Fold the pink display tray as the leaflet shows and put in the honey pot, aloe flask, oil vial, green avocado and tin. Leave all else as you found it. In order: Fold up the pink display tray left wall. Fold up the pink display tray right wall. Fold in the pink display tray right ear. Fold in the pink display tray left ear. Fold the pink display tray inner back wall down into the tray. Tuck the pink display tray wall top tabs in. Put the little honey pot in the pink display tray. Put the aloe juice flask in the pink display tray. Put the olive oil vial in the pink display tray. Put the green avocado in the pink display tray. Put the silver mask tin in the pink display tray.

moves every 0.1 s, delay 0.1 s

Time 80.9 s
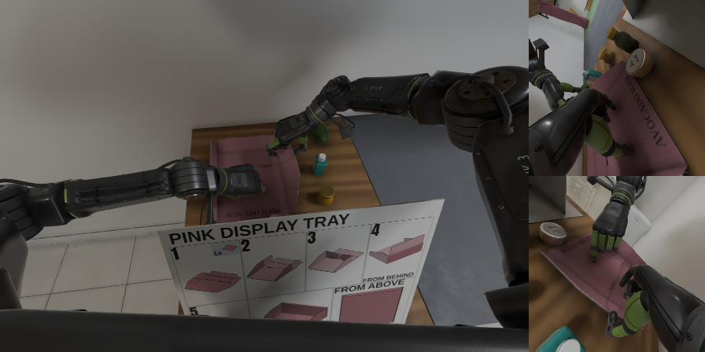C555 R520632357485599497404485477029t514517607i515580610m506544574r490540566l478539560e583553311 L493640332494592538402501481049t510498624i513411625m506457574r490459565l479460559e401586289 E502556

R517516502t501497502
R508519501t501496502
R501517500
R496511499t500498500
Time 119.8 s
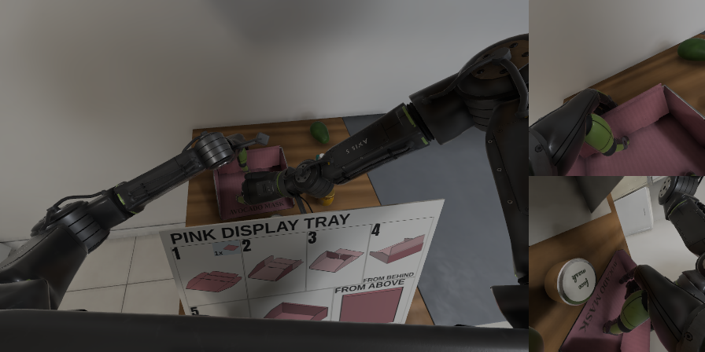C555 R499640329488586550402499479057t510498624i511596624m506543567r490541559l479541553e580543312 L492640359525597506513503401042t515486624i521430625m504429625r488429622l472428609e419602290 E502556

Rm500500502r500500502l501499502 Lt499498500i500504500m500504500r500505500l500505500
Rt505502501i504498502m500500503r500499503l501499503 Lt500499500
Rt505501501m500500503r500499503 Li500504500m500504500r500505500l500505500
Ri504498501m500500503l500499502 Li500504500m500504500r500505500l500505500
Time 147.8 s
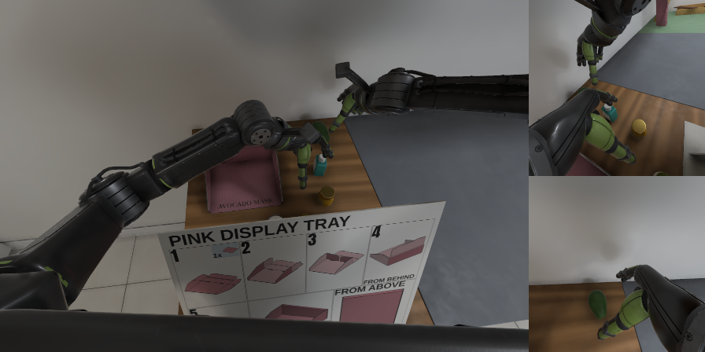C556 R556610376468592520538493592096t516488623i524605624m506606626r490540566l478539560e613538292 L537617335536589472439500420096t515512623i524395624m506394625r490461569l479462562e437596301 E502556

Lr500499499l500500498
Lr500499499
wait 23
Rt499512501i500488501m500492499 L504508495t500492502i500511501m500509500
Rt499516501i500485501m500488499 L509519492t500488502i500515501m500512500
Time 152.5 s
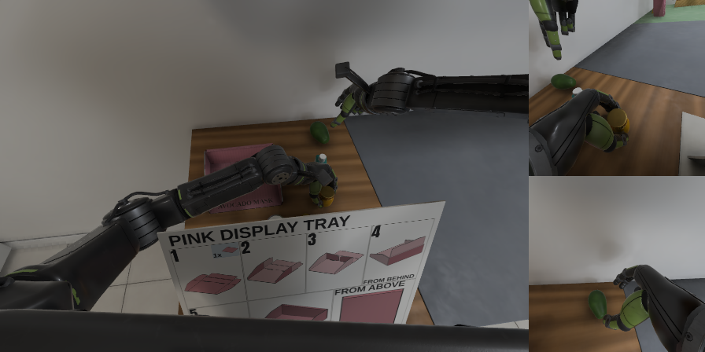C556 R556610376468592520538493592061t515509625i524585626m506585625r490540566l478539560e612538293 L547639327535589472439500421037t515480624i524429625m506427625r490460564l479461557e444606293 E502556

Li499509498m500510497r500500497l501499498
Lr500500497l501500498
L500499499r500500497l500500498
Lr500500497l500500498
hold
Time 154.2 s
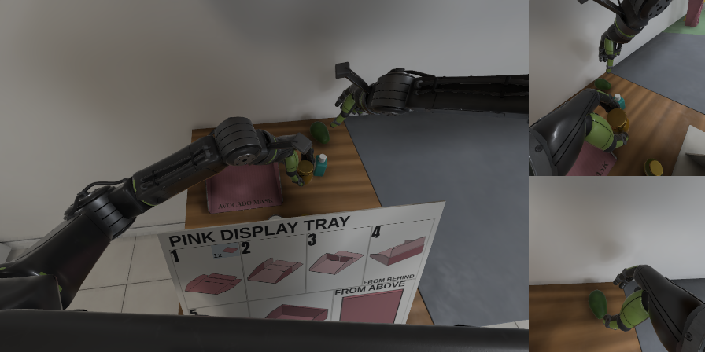C556 R556610376468592520538493592061t515509625i524585626m506585625r490540566l478539560e613538292 L524614330542589485466500406036t515480624i524430625m506428625r490457556l478458551e427601294 E502556

L453500503500482500500
L462506502500483500500
L477516501500486501500
L490518500500490501500
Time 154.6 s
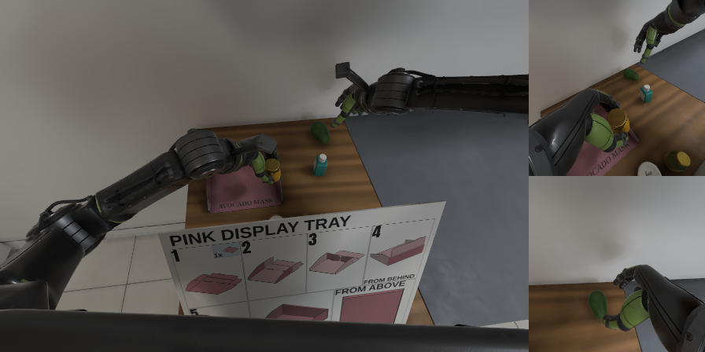C556 R556610376468592521538493592061t515509625i524585626m506585625r490540566l478539560e613538293 L509617332545589496490500401036t515480624i524430625m506428625r490457556l478458551e417603286 E502556

hold
L500501499500499500500
hold
hold
L500509499
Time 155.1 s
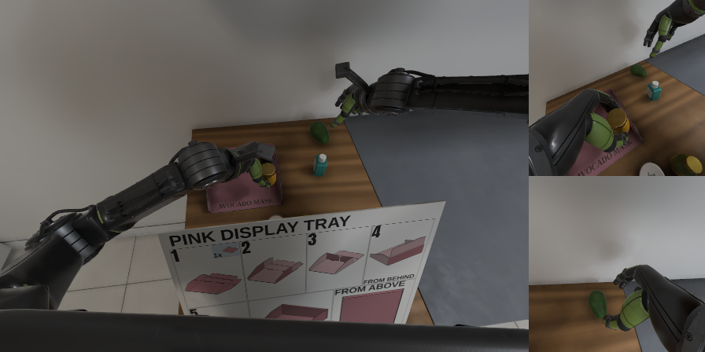C556 R556610376468592520538493592061t515509625i524585626m506585625r490540566l478539560e613538293 L508620332545589497494500400036t515480624i524430625m506428625r490457556l478458551e417605284 E502556

L500519499e498504494
L500526498e497506491
L500528498500499500500e498508488
L500525498e499507489
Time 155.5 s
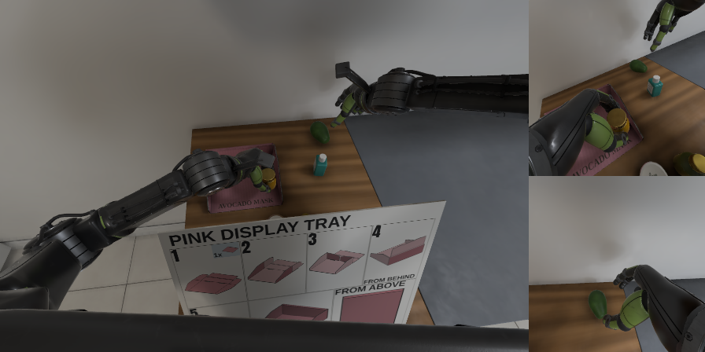C556 R556610376468592520538493592061t515509625i524585626m506585625r490540566l478539560e613538293 L508629331545589497494500400036t515479624i524430625m506428625r490457556l478458551e416607280 E502556

L499520499
L499515500
L500511499t501480495i499509498m500510497
L500505499t500493499i500503499m500503499
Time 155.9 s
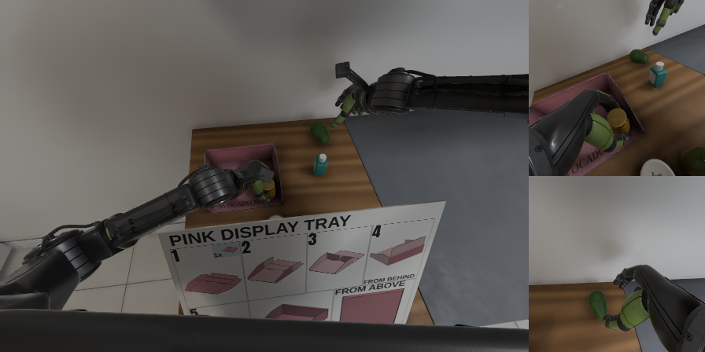C556 R556610376468592521538493592061t515509625i524585626m506585625r490540566l478539560e613538293 L508637331545589497494500400036t515479624i524430625m506428625r490457556l478458551e416609277 E502556

L499501499t500501500i500499500m500499500
Lt500503500i500497500m500497500
Lt500504500i500495500m500495500
Lt500509500i499489500m500490500r500502503l501502502
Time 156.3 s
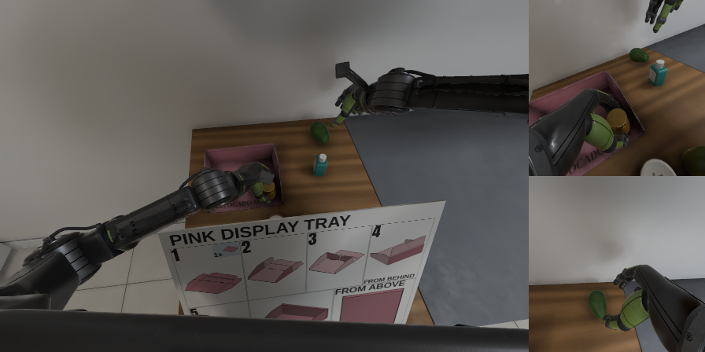C556 R556610376468592521538493592061t515509625i524585626m506585625r490540566l478539560e613538293 L508638332545589497494500400042t515483624i524427625m506425625r490457556l478458551e416609277 E502556

Lt500507500l500501502
Lt500504500i500495500m500493500r500502506l500502506
Lm500496500l500501504
Lt500499500
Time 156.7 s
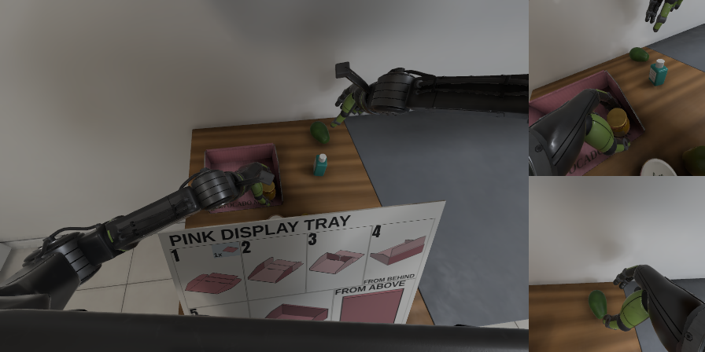C556 R556610376468592520538493592061t515509625i524585626m506585625r490540566l478539560e613538293 L508639331545589497494500400058t515490624i524418625m506416625r490459561l478460555e416609277 E502556

Lr500500502l501500502
Lm500500501r500500502
Lr500500502
Lm500501500r500500502l500500502
Lm500501500
R500499498500499501500 L499498499
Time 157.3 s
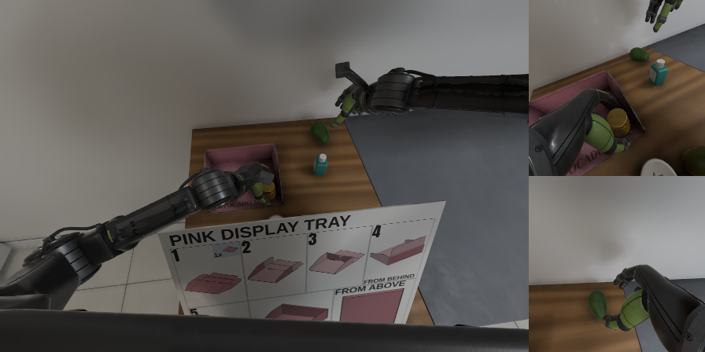C556 R556610376468592520538493592061t515509625i524585626m506585625r490540566l478539560e613538293 L508638331545589498494500400057t515489624i524418625m506416625r490459565l479461559e416609277 E502556

R499502489499496502500 L495489499m500501500r500500501
R499505479499492503500 L491477500m500501500
R498507471499489504500 L492465499m500501500
R498509467498487505500 L494459499
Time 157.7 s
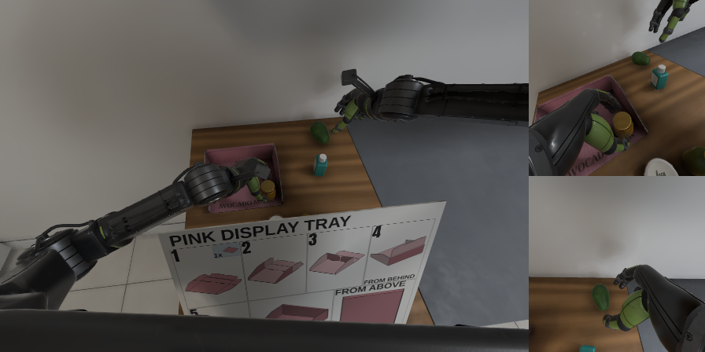C556 R556612369462591516529496596061t515509625i524585626m506585625r490540566l478539560e618540287 L505630332545589498495500400056t515489624i524418625m506417625r490459566l479461560e414607279 E502556

R498511465498485505500 L488458503500501500500e491481517
R499510466499486505500e518508479 L479462509
R498508470499488505500e515507481 L467474514
R498506476499490504500e510506486 L457487518
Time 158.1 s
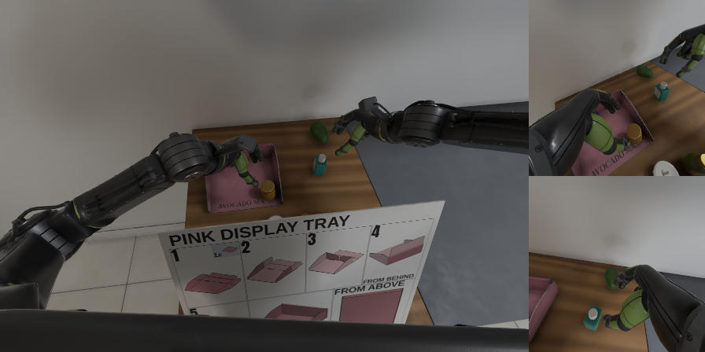C556 R555617354453588505509499600061t515509625i524585626m506585625r490540566l478539560e626543278 L496614336545589498494500400056t515489624i524418625m506417625r490459566l479461560e406598283 E502556

R498503486499494502500e505503493 L453495519
R498499495e501500499 L453494520
L454495520
L454496520
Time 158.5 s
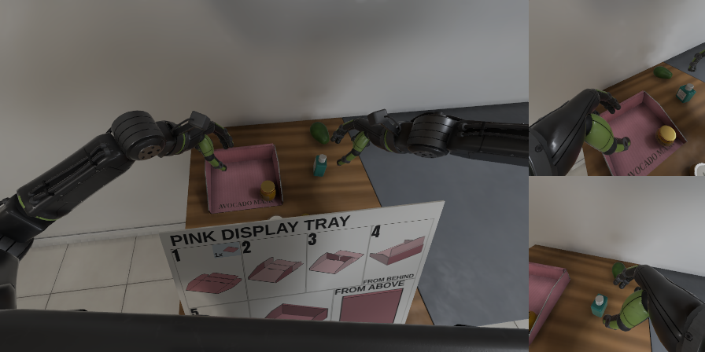C556 R555618351451587502503499600061t515509625i524585626m506585625r490540566l478539560e628545276 L476613345545589497494500400056t515489624i524418625m506417625r490459566l479461560e394589277 E502556

L454496520
L454495520
L456495519501500499500
L458495518
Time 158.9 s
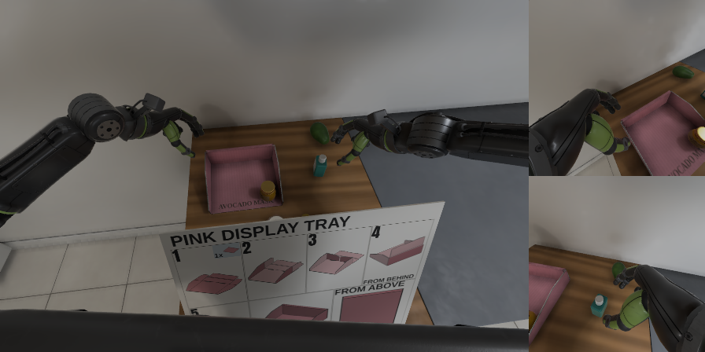C556 R555618351451587502503500600061t515509625i524585626m506585625r490540566l478539560e628545276 L456611354545589497494500400056t515489624i524418625m506417625r490459566l479461560e386581271 E502556

L465496515
L475496511
L487498505
L496498500
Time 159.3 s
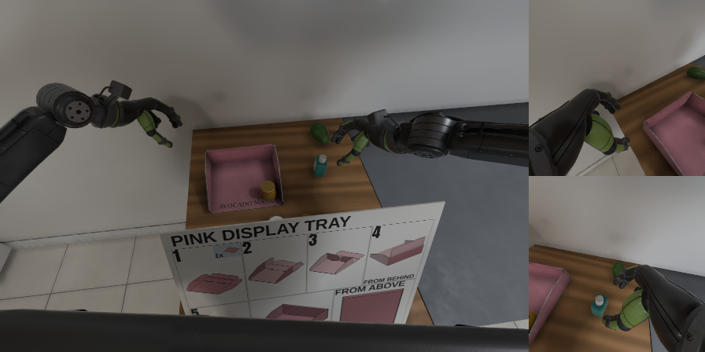C556 R555618351451587502503500600061t515509625i524585626m506585625r490540566l478539560e628545276 L444610359545589497494500400056t515489624i524418625m506417625r490459566l479461560e385579270 E502556

hold
hold
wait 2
L501500499
R501500499 L502499499
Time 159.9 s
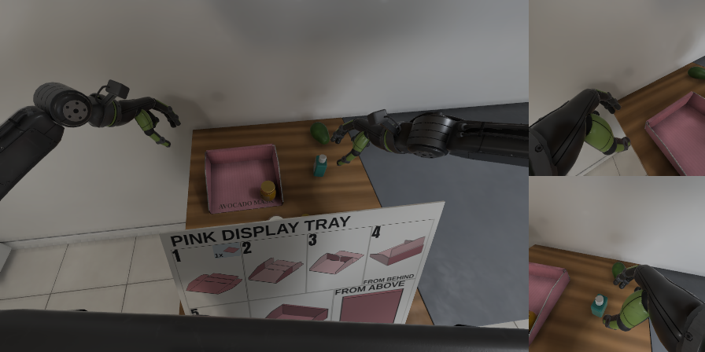C556 R555618351451587502503500600061t515509625i524585626m506585625r490540566l478539560e628545276 L444610359545589497494500400056t515489624i524418625m506417625r490459566l479461560e384579270 E502556

hold
hold
L500499499
hold
Re497494503
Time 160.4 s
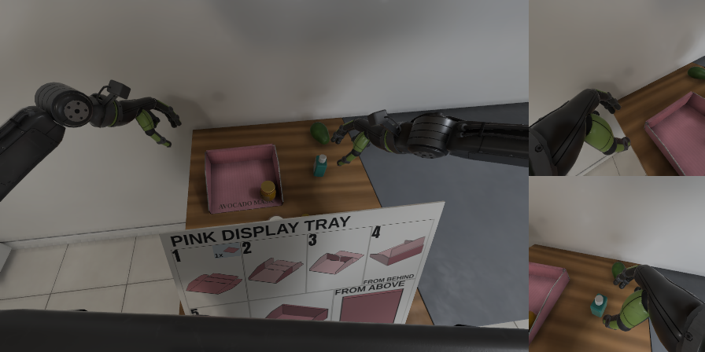C556 R555618351451587502503500600061t515509625i524585626m506585625r490540566l478539560e628545276 L445610359545589497494500400056t515489624i524418625m506417625r490459566l479461560e384579270 E502556

Re494486506
R500498499e492482508
Re491480509
Re490481509
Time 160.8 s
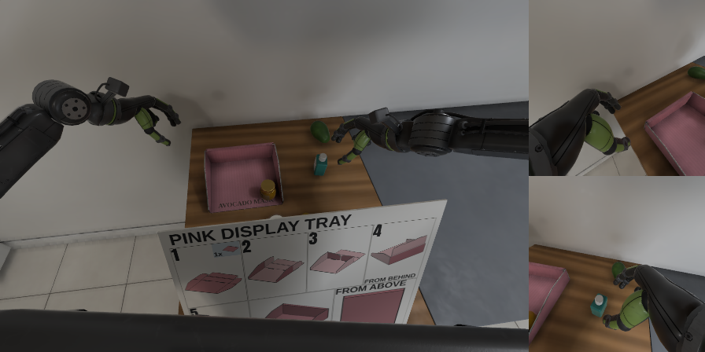C556 R555617351451587502503500600061t515509625i524585626m506585625r490540566l478539560e626539278 L445609359545589497494500400056t515489624i524418625m506417625r490459566l479461560e384578270 E502556

Re490483508
Re491485507
R500498499
hold
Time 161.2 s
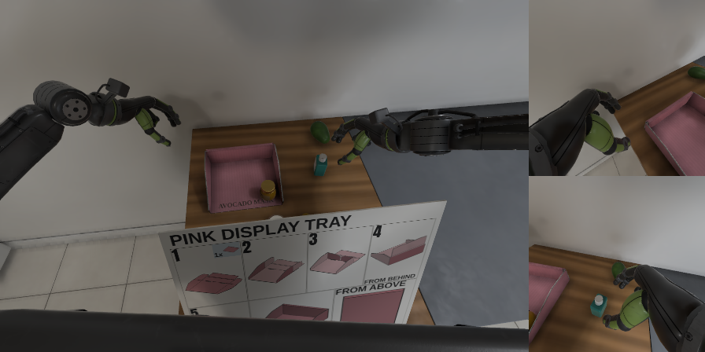C556 R555617351451587502503500600061t515509625i524585626m506585625r490540566l478539560e622532281 L445610359545589497494500400056t515489624i524418625m506417625r490459566l479461560e384578270 E502556

hold
hold
R494509496500504500500
R488520494500507500500
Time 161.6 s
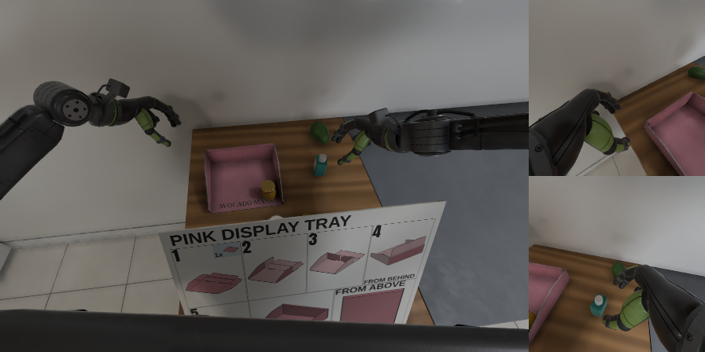C556 R555618351452587502504500600061t515509625i524585626m506585625r490540566l478539560e622531281 L445610359545589497494500400056t515489624i524418625m506417625r490459566l479461560e384579270 E502556

R487525496500505500500e503539505
R487524499t500504500i500496500m500495500e499538506
R488524500e496530508
R488521499t500504500i500496500m500495500e493522508
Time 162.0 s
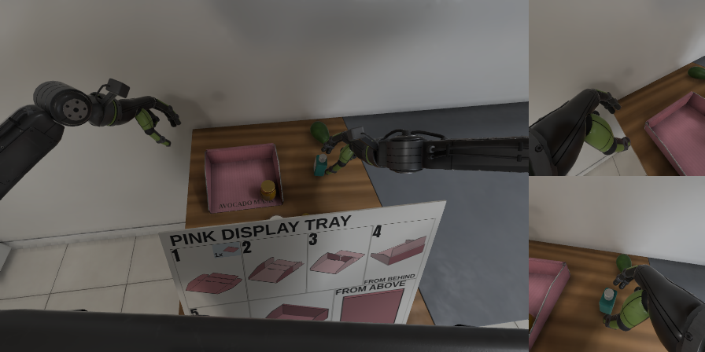C556 R548630350452587505510500599056t515511625i524582626m506582625r490540566l478539560e622549284 L445610359545589497494500400056t515489624i524418625m506417625r490459566l479461560e384578270 E502556

R493510499t500499500i500500499m500500501e495513505
R498503499t500505500i500497500m500498500l501500499
Rt500503500l501500500
Rt500506499i500496500m500496499r500500499l500500499
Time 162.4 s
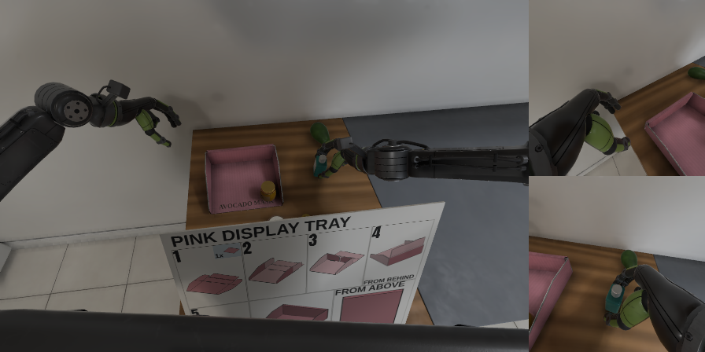C556 R546634350451587505510500599051t515514625i524580625m506580625r490540566l479539560e621553285 L445610359545589497494500400056t515489624i524418625m506417625r490459566l479461560e385579270 E502556

Rt500504500i500496500m500495500r500500501l500501500
Rt500504500i500495500m500495500l500500501
Rt500503500i500495500m500495500r500500501l500500501
Rt500504500i500495500m500495500
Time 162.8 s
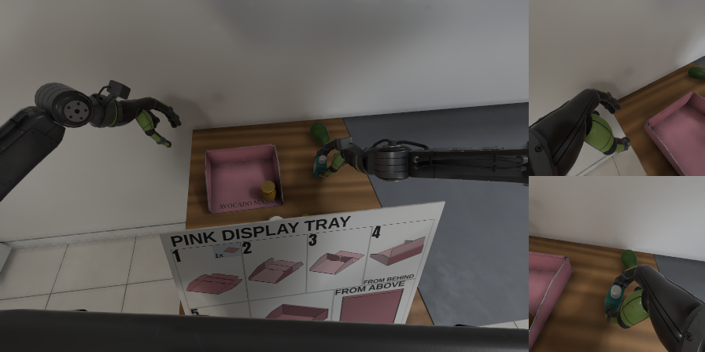C556 R546634350451587505510500599040t515519624i524574625m506574625r490540567l479539560e621553285 L445610359545589497494500400056t515489624i524418625m506417625r490459566l479461560e384579270 E502556

Rt500504500i500495500m500495500
Rt500504499i500498499m500499499r500500499l501500499
Rt501513497i499495498m500496498r500500497l501500497
Rt501521495i499492498m500492497
Rt502521495i499490498m500491497r500500497l501500497
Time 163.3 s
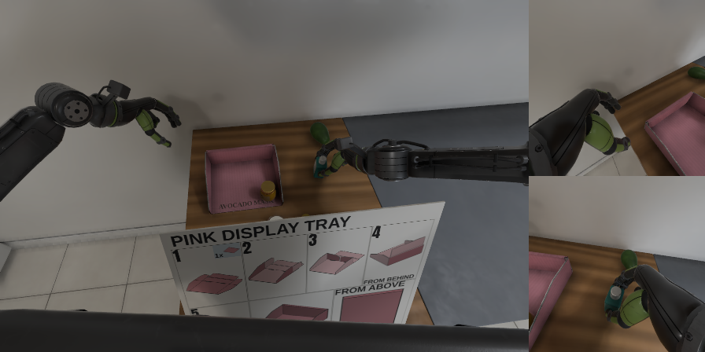C556 R546634350451587505510500599036t515521624i524572625m506572625r490540565l479539558e621553285 L445610359545589497494500400056t515489624i524418625m506417625r490459566l479461560e384579270 E502556

Ri499489498m499489497r500500497l501500497
Rt502520495r500500497
Rr500500497l500500498
Rm500490497r500500497l500500498
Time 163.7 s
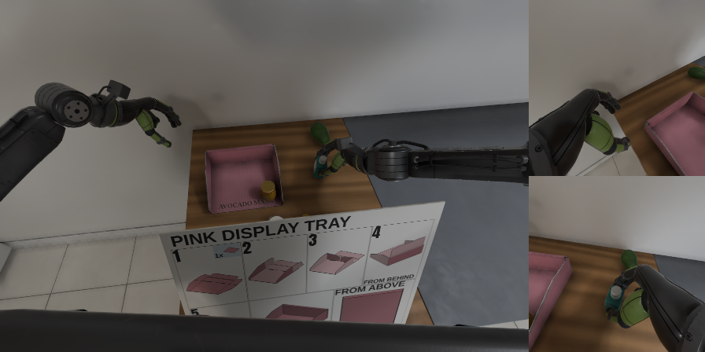C556 R546634350451587505510500599035t515522624i524571625m506571625r490540561l479539555e621553285 L445610359545589497494500400056t515489624i524418625m506417625r490459566l479461560e384579270 E502556

hold
R500497499r500501498l500501498
R500485499
R501471499
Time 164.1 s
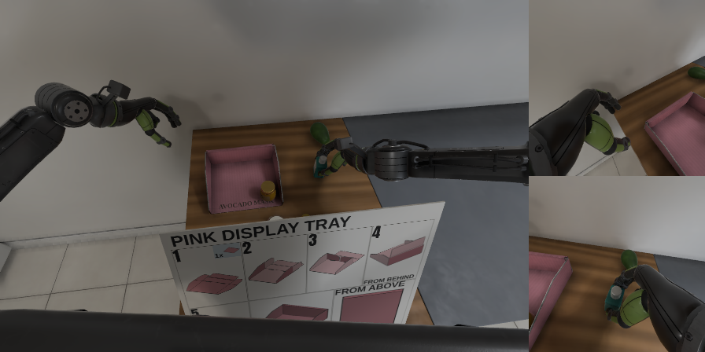C556 R546633350451587505510500599035t515522624i524571625m506571625r491540558l479540553e622551285 L445610359545589497494500400056t515489624i524418625m506417625r490459566l479461560e384579270 E502556

R499458499r499501499l500501499e504475494
R495452499500501500500e504478493
R481457497500502500500e498486501
R465467496500503500500r500501499l500501499e485490516
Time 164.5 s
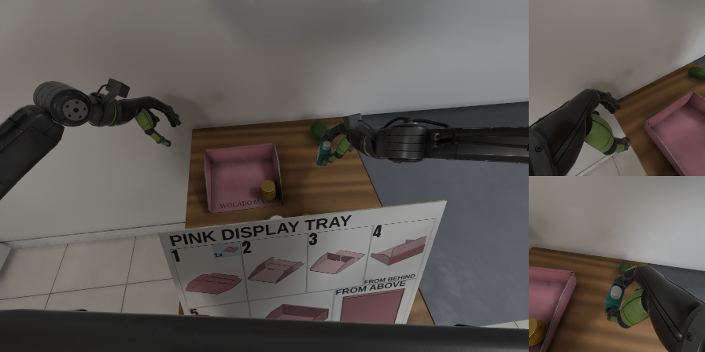C556 R544614350452587506511499599035t515522624i524571625m506571625r490541557l478541552e623542283 L445610359545589497494500400056t515489624i524418625m506417625r490459566l479461560e384578270 E502556

R453483496500504500500e473496529
R448493496500505500500e464502535
R446497495500506500500r500502499e458505536
R447498494500506500500e453505534
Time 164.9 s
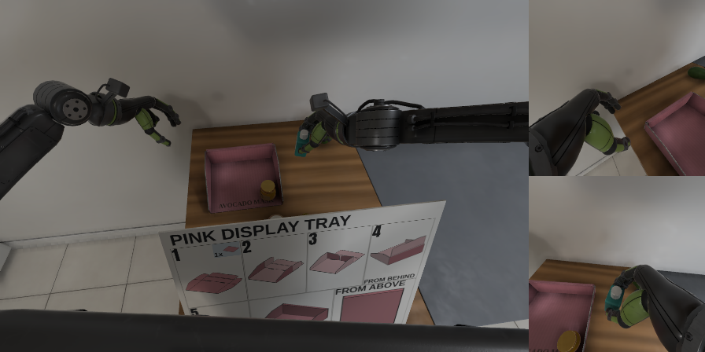C556 R526608349452587508517500599035t515522624i524571625m506571625r490542556l478542551e613541293 L445610359545589497494500400056t515489624i524418625m506417625r490459566l479461560e384579270 E502556

R447498494501505500500e450505531
R447498494501505500500e448505527
R448499494500505500500e447505522
R448498495500505500500e443506518
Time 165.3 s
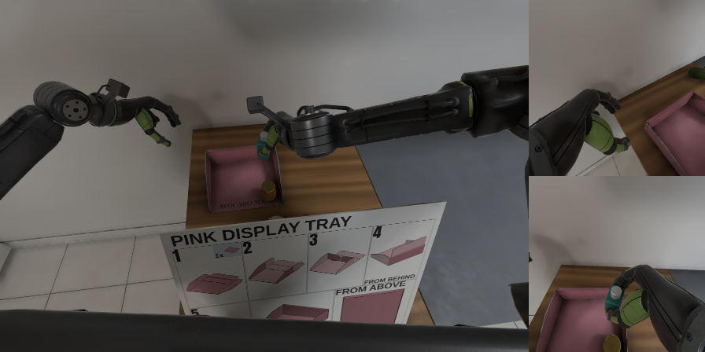C556 R500608346453588513526500597035t515522624i524571625m506571625r490543556l478542551e586543309 L445610359545589497494500400056t515489624i524418625m506417625r490459566l479461560e385579270 E502556

R448497495501506500500e443506513
R451500495501505501500e445507508 Le500499502
R466512495500504500500e459513504
R483515497501504501500e474514502
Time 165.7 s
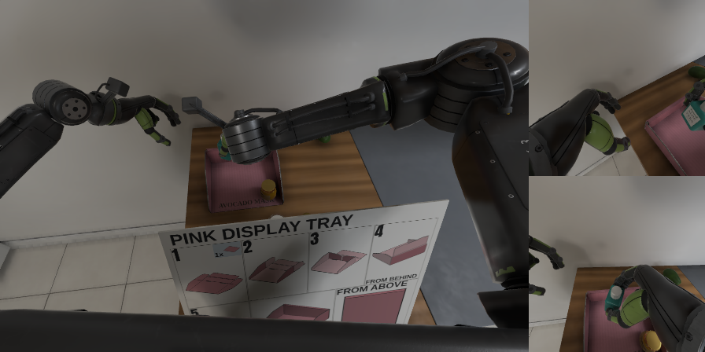C556 R480608344455588516533500594035t515522624i524571625m506571625r490543556l478542551e568545313 L445610359545589497494499400056t515489624i524418625m506417625r490459566l479461560e385578270 E502556

R496515498
hold
R502499499
hold
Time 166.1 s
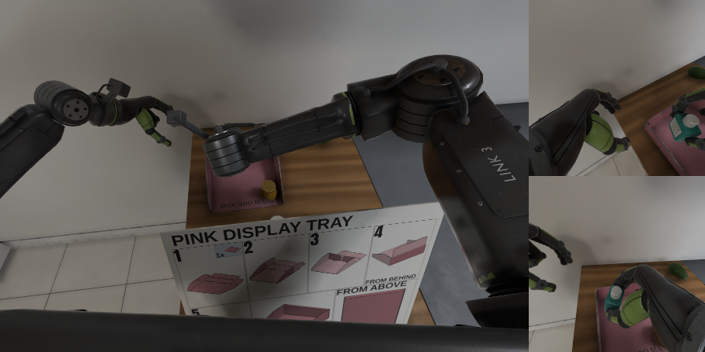C556 R475614344454587518536500593035t515522624i524571625m506571625r490543556l478542551e562550313 L445610359545589497494500400056t515489624i524418625m506417625r490459566l479461560e385578270 E502556

hold
hold
R501508499
R501518498e497521499
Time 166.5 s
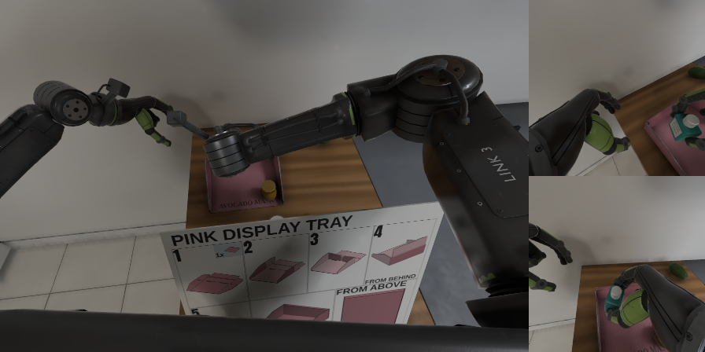C556 R475614344455587518536500593035t515522624i524571625m506571625r490543556l478542551e562550313 L445610359545589497494500400056t515489624i524418625m506417625r490459566l479461560e385578270 E502556

R501526498e498530498
R501529498500500500500
R501527498
R500519498e498518497
